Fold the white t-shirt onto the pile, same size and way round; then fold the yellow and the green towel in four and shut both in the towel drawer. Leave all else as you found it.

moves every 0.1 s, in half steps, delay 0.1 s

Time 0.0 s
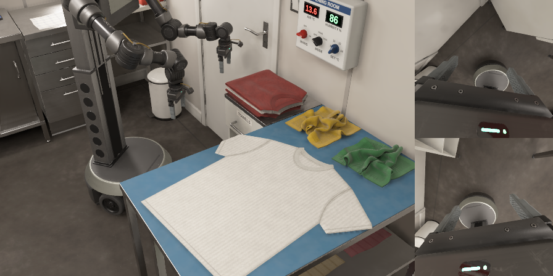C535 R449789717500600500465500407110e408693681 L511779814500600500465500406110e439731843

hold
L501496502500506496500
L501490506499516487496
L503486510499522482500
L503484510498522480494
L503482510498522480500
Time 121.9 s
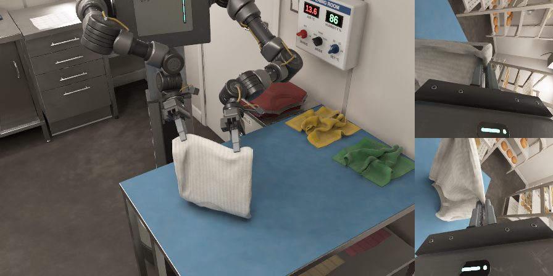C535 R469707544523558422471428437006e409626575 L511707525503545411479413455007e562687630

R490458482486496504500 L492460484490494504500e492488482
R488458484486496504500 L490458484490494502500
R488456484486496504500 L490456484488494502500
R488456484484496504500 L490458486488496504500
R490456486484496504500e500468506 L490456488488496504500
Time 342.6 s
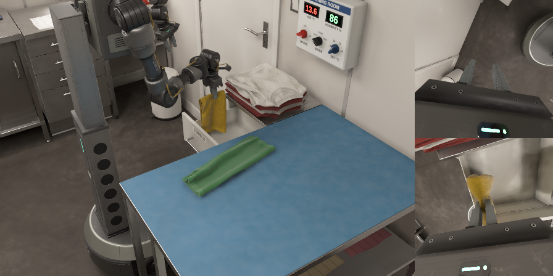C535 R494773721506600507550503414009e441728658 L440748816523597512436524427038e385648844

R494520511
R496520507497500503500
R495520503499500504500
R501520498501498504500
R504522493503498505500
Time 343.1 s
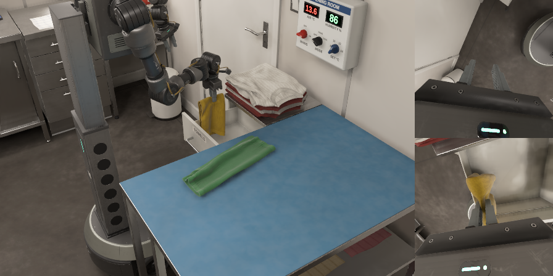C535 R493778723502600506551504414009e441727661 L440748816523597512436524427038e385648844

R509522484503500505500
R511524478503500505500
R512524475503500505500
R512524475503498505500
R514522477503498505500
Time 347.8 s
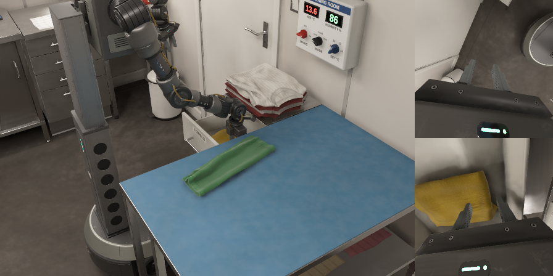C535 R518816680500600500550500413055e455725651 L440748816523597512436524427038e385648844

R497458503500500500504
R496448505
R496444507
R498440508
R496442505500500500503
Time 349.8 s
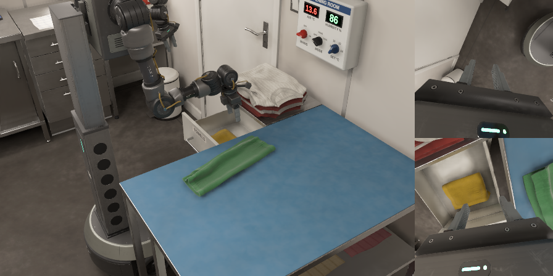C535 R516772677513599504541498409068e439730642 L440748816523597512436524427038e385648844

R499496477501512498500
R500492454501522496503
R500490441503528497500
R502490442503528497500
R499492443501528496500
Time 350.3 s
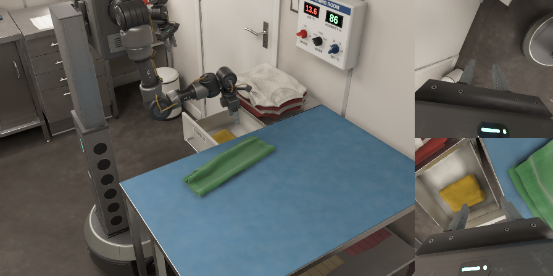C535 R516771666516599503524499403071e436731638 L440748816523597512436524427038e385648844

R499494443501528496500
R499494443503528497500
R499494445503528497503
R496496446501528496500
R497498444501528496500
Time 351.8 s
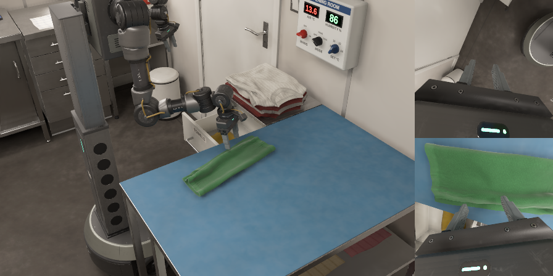C535 R511770620514599494449503414074e427731628 L440748816523597512436524427038e385648844

R489506448500526506500
R491508455500528506500
R492508464501528504500
R494508473501526504500
R495510482501516503500
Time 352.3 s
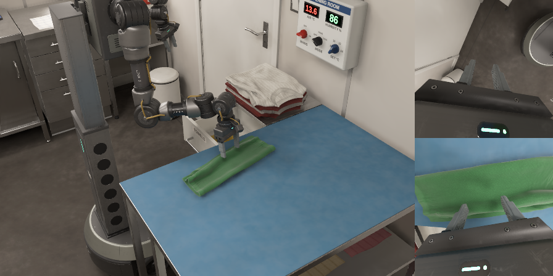C535 R508772609508599493429500429074e429730624 L440748816523597512436524427038e385648844

R497512489
R498518493
R498522493
R500524494
R501522496
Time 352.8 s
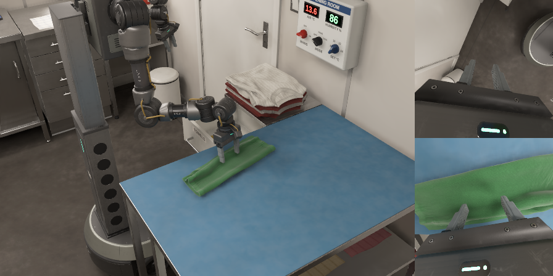C535 R508777606508599493427501431074e429730627 L440748816523597512436524427038e385648844

R501514498
hold
hold
hold
R502506501
R503518499
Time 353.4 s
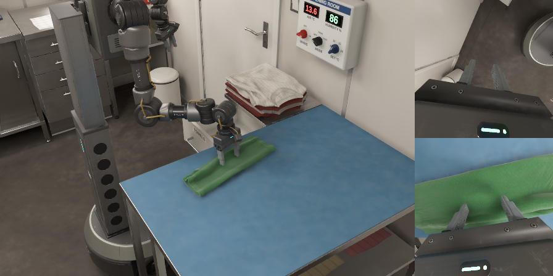C535 R508779606508599493427501431074e429731628 L440748816523597512436524427038e385648844

R503522499
R502516501
R500508500
R498506499
R501508498
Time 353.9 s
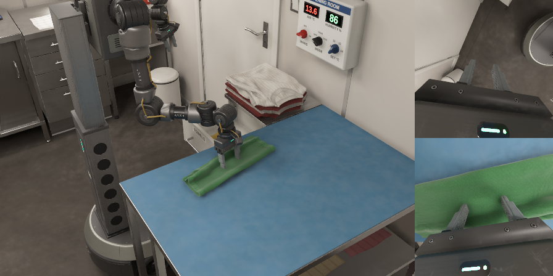C535 R508783606508599493428501431074e430731629 L440748816523597512436524427038e385648844

R501508498
R501506498
R501506498
R501506498500500500492
hold
hold
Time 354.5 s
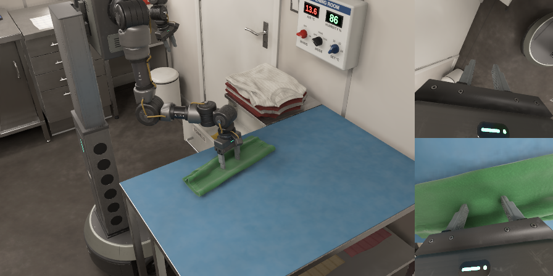C535 R508783606508599493428501431071e430731630 L440748816523597512436524427038e385648844

R500506500
R500506500500500500493
hold
hold
hold
R500508500500500500492
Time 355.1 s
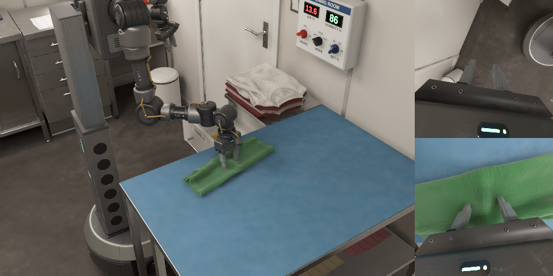C535 R508783606508599492428500431060e430731630 L440748816523597512436524427038e385648844

hold
R500506500
hold
R500506500500500500492
hold
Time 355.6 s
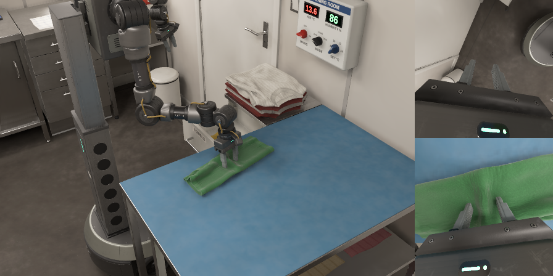C535 R508783606508599492428500431046e430731630 L440748816523597512436524427038e385648844

R500508500
hold
R500506500500500500493
hold
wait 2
R501508498500500500492
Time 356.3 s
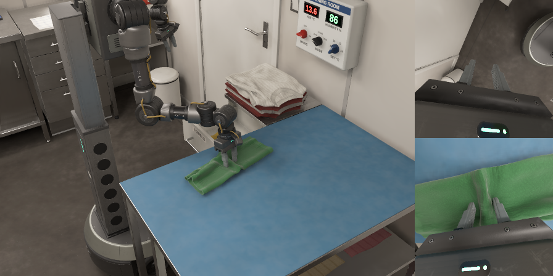C535 R508783606508599492428500431040e430731629 L440748816523597512436524427038e385648844

hold
R500506500
hold
R500506500501500503492
hold
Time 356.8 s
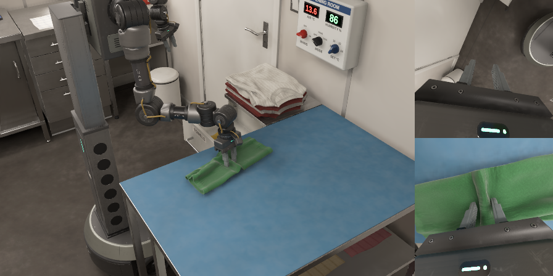C535 R508783606508599492428500431026e430731629 L440748816523597512436524427038e385648844

R500508500500500500500
hold
R500506500500500500492
hold
hold
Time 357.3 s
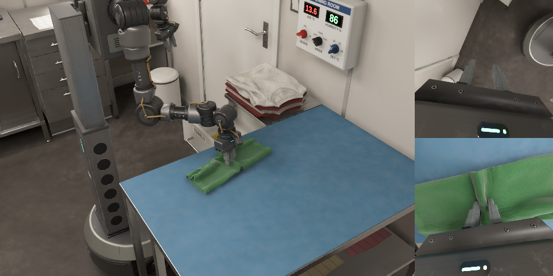C535 R508783606508599492428500431020e430731629 L440748816523597512436524427038e385648844

R500508500
R500508500500500500492
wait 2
R500506500
R500506500500500500492
hold
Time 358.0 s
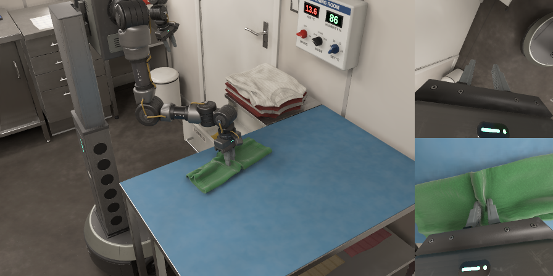C535 R508783606508599492427500431011e430731629 L440748816523597512436524427038e385648844

R501508498
hold
R500506500500500500495
hold
R500508500502500501495
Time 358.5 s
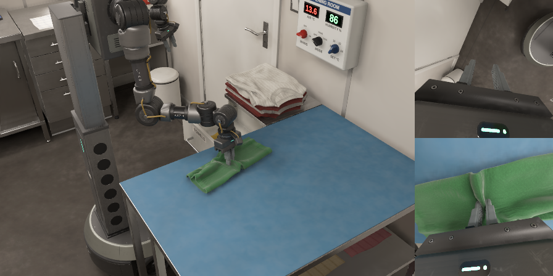C535 R508783606508599492427500431010e430731629 L440748816523597512436524427038e385648844

R500508500502500501495
R500508500500500500495
R500506500
hold
hold
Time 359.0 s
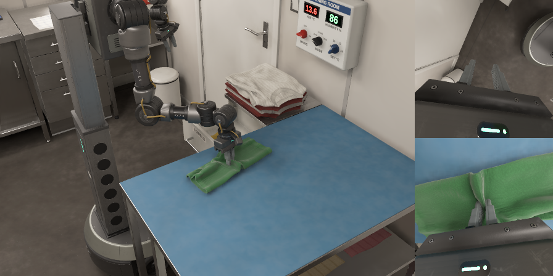C535 R508783606508599492427500432009e430731629 L440748816523597512436524427038e385648844

hold
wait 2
R500494500500500500500
R500486500499500497500
R503480499497498495500
R502476501497498495500
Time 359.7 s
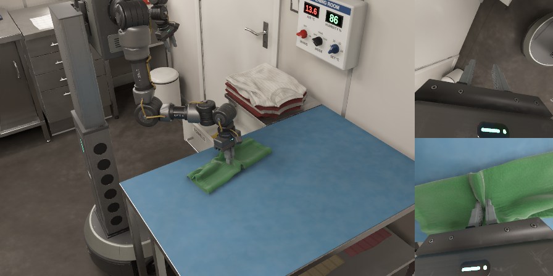C535 R509781606510599491427501431009e428731628 L440748816523597512436524427038e385648844

R500472500497500495500
R500472500497500497500
R501472498497500497500
R503472499497500495500
R503472499497500495500
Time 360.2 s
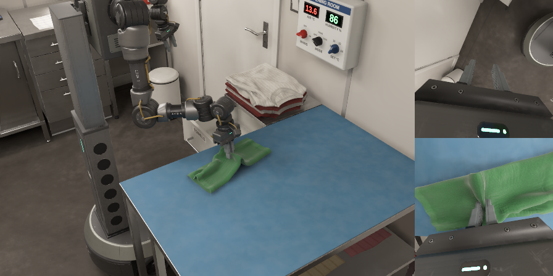C535 R509774606513598488427501432009e427730624 L440748816523597512436524427038e385648844

R503472499497498495500
R503470499498498493500
R503468499497498491500
R505468497495498490500
R508470496495498488500
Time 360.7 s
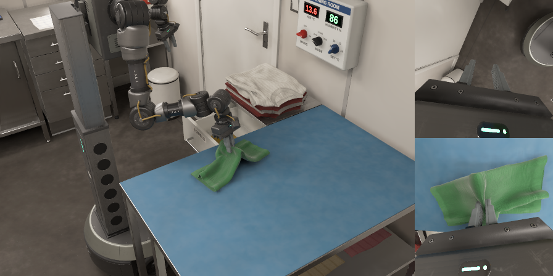C535 R510765605520597485428504431009e424729619 L440748816523597512436524427038e385648844

R508470494497498489500
R508468494497498489500
R511466493495498488500
R513466493495498488500
R513466492497498489500
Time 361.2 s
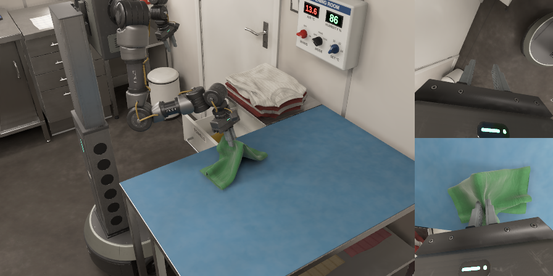C535 R512757604530594482430509429009e423729616 L440748816523597512436524427038e385648844

R516466490497498489500
R518464491495498488500
R516464490495498488500
R516464488497496489500
R516464488497496489500
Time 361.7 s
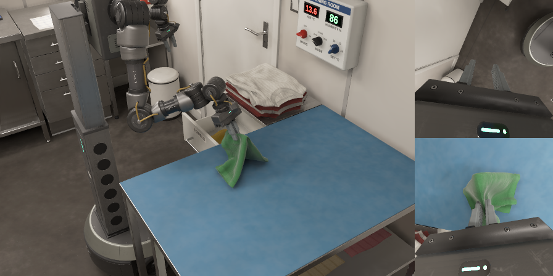C535 R516747601540590479432513428009e424728614 L440748816523597512436524427038e385648844

R520462490495498488500
R519462487495498488500
R519462487497498489500
R521460486497498489500
R521460486495498488500
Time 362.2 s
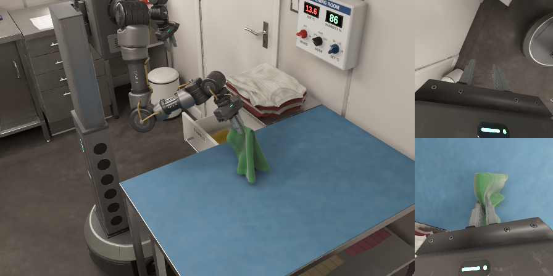C535 R521737597549584477435517426009e428728613 L440748816523597512436524427038e385648844

R521462488495498488500
R513476492
hold
hold
hold
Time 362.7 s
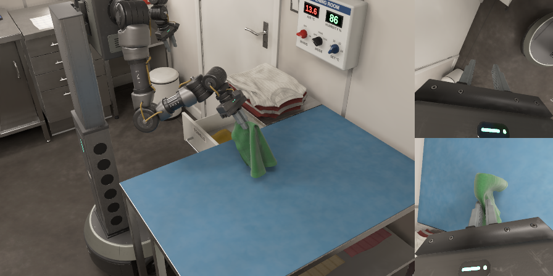C535 R524732595553581476437519425009e430728612 L440748816523597512436524427038e385648844

hold
hold
hold
hold
hold
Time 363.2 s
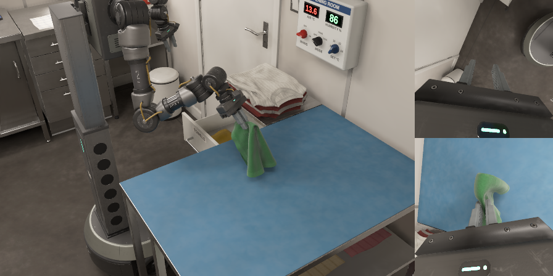C535 R524732595553581476436519425009e430728612 L440748816523597512436524427038e385648844

hold
hold
hold
hold
hold
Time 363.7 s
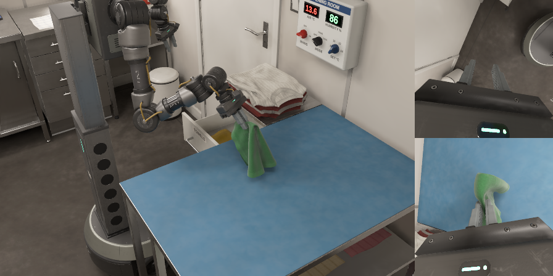C535 R524732595553581476436519425009e430728612 L440748816523597512436524427038e385648844

hold
hold
hold
hold
hold
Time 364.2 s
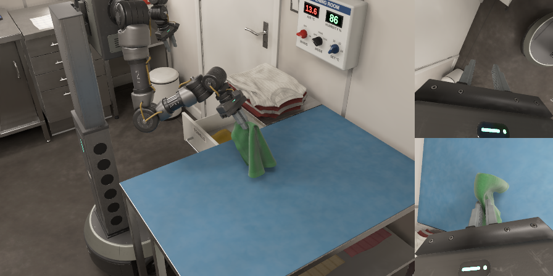C535 R524732595553581476436519425009e430728612 L440748816523597512436524427038e385648844

hold
R509494518496490499500
R519490533494480498500
R521490540494476498500
R520490542494476500500
R518490543492476499500
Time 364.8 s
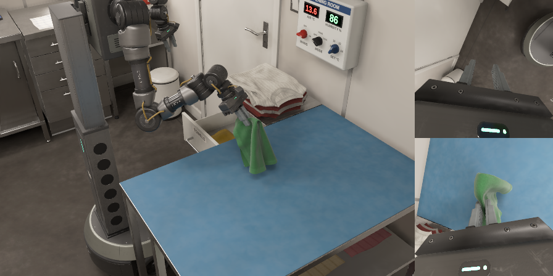C535 R528731602556580480447516417009e433728616 L440748816523597512436524427038e385648844

R516492543492476499500
R511494543494476500500
R509494545492476499500
R507494544492476499500
R505496544492476499500
